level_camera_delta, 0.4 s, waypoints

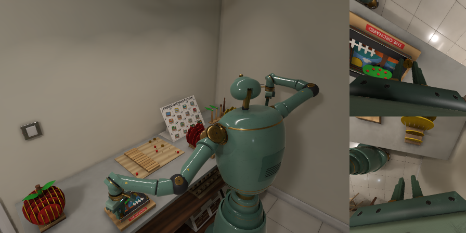R 713 663 1545, 0 100 0, 37 0 93, 18. L -287 880 724, 0 100 0, -50 0 -87, 23. Base. Camera 952, -1 44 90, 100 2 0

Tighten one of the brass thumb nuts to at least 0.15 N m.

R500500500 L500500501500463500511 B500500500
